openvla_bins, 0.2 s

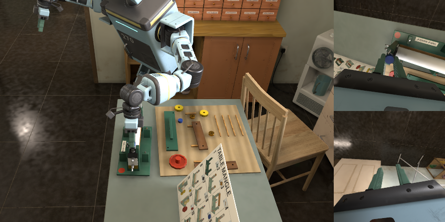R -689 -455 1755, -35 78 51, 38 62 -68, 37. L -140 127 1305, -4 90 43, -1 -43 90, 23. Base. Camera 1128, 4 -76 -65

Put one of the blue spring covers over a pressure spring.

128 128 128 128 128 128 85 128 130 130 128 128 128 1 128 128 128
